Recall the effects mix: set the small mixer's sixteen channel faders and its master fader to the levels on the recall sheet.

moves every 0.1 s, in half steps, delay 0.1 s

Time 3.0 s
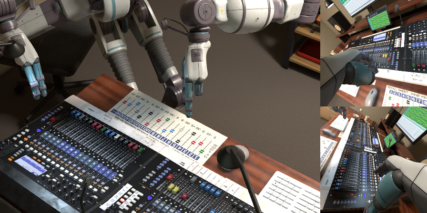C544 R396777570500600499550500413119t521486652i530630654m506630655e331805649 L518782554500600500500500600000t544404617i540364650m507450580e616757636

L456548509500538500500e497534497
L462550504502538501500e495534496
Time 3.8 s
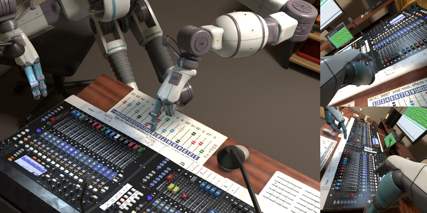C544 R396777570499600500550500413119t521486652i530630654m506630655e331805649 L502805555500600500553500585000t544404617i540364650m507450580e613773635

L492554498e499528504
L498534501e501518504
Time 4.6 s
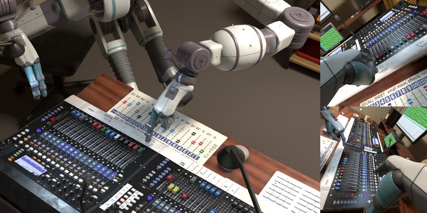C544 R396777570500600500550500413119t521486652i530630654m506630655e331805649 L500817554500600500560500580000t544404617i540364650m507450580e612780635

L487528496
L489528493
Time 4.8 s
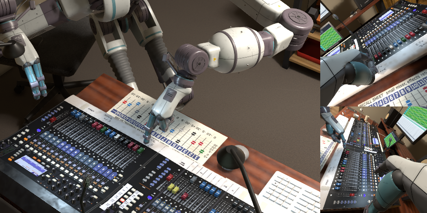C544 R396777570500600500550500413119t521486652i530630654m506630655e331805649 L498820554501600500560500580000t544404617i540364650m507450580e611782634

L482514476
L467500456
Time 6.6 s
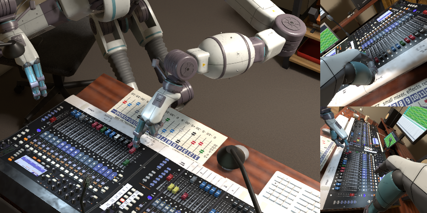C544 R396777570499600500550500413119t521486652i530630654m506630655e331805649 L489822551500600500560500580000t544404617i540364649m507450580e605784630

L484496477i500500501e481492485
L496496493e497492495
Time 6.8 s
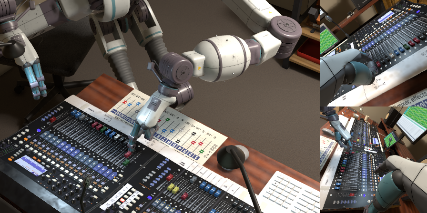C544 R396777570499600500550500413119t521486652i530630654m506630655e331805649 L486821547501600500560499580000t544404617i540364649m507450580e600783626

L513488520e520492512
L525482546e538496527
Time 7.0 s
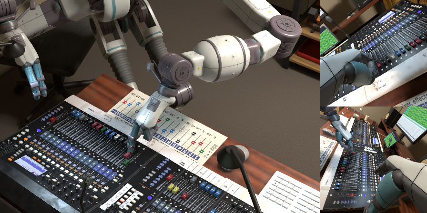C544 R396777570499600500550500413119t521486652i530630654m506630655e331805649 L486821547501600500560500580000t544404617i540364650m507450580e600782625

L524490563e543500533
L515508564i500500499e533510530
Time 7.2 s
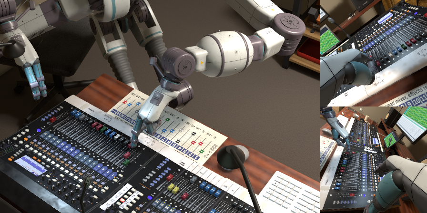C544 R396777570500600500550500413119t521486652i530630654m506630655e331805649 L489818553500600499560500580000t544404617i540364650m507450580e603781628

L505520541e518514517
L493522511e499512502
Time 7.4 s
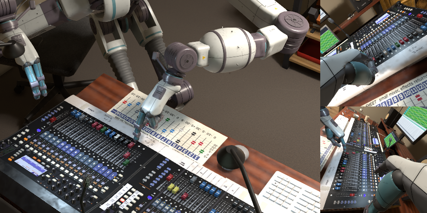C544 R397777570500600499550500413119t521486652i530630654m506630655e331805649 L490820559500600499560501580000t544404617i540364650m507450580e607782631

L473512472e471502477
L456498442e447492458
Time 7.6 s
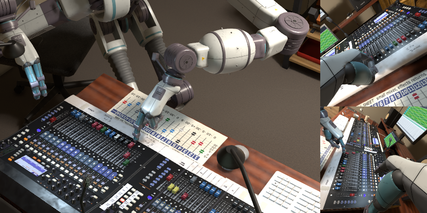C544 R397777570500600499550500413119t521486652i530630654m506630655e331805649 L489822559500600499560500580000t544404617i540364649m507450580e608784632

L454492440e444488455
L463494453
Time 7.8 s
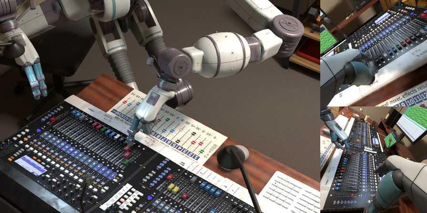C544 R396777570499600500550500413119t521486652i530630654m506630655e331805649 L484821552500600500560500580000t544404617i540364649m507450580e602783628

L479494471
L494494490i500500501
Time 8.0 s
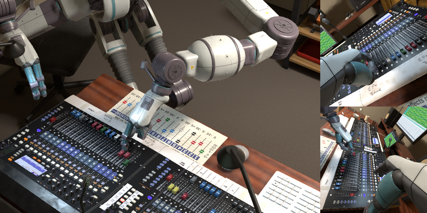C544 R396777570499600500550500413119t521486652i530630654m506630655e331805649 L480821548501600500560499580000t544404617i540364649m507450580e597782624

L516490525
L533484555
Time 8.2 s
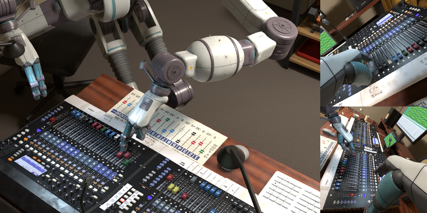C544 R396777570499600500550500413119t521486652i530630654m506630655e331805649 L480820548501600500560500580000t544404617i540364650m507450580e596782623

L532492573
L521508574i500500499e544508535
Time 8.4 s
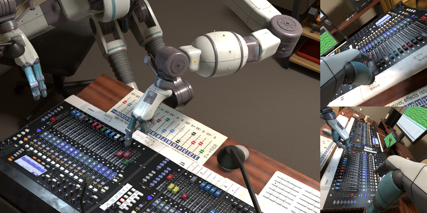C544 R396777570500600500550500413119t521486652i530630654m506630655e331805649 L484818554500600499560500580000t544404617i540364650m507450580e600782626

L508522548e525510521
L496522513
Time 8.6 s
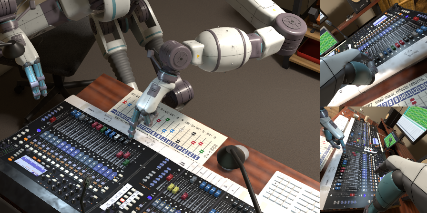C544 R397777570500600499550500413119t521486652i530630654m506630655e331805649 L486820562500600499560501580000t544404617i540365650m507450580e605783630

L481514480
L469500460
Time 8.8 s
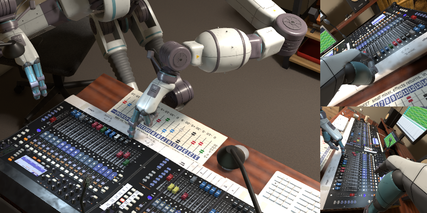C544 R396777570500600499550500413119t521486652i530630654m506630655e331805649 L485822562500600499560500580000t544404617i540364649m507450580e606784631

L474494466
L489494487
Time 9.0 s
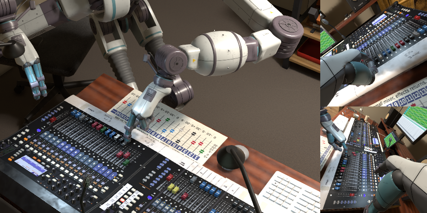C544 R396777570499600500550500413119t521486652i530630654m506630655e331805649 L481822557500600500560500580000t544404617i540364649m507450580e601784626

L505488512i500500501
L512480530i500499500
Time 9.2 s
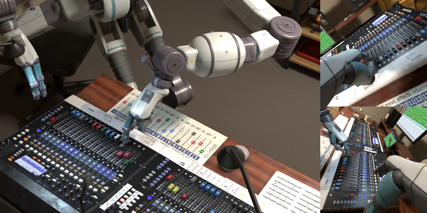C544 R396777570500600500550500413119t521486652i530630654m506630655e331805649 L481821557501600500560500580000t544404617i540364649m507450580e600783626

L510488540
L500502544e517500513
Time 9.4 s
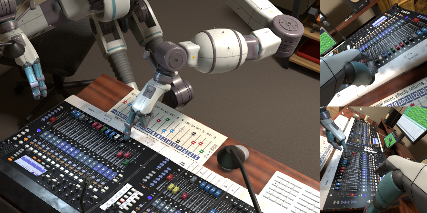C544 R397777570500600500550500413119t521486652i530630654m506630655e331805649 L483819562500600499560500580000t544404617i540364650m507450580e603783628

L496508528
L499502510
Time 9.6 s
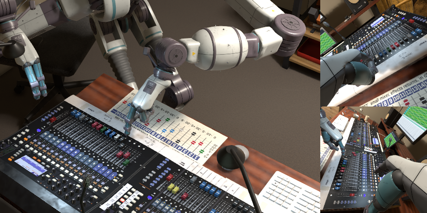C544 R396777570500600500550500413119t521486652i530630654m506630655e331805649 L482820565500600499560500580000t544404617i540364649m507450580e604783629

hold
L500500500
L498502499
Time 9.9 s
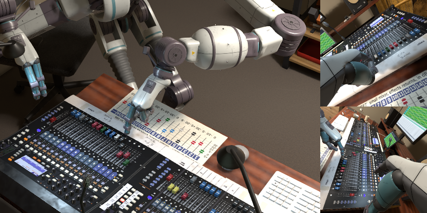C544 R396777570500600500550500413119t521486652i530630654m506630655e331805649 L482820566500600500560500580000t544404617i540364649m507450580e604783629

L498510499
L495518496
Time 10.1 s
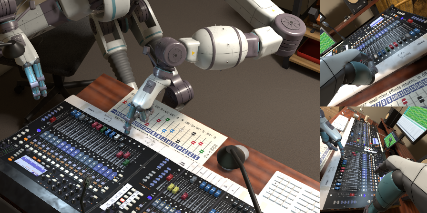C544 R396777570500600500550500413119t521486652i530630654m506630655e331805649 L482820566500600500560500580000t544404617i540364649m507450580e604783629

L478512475
L460498450
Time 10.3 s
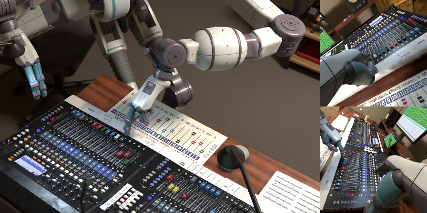C544 R397777570499600500550500413119t521486652i530630654m506630655e331805649 L481822565500600500560500580000t544404617i540364649m507450580e602784628

L448490434e441486457
L448490434e441484459
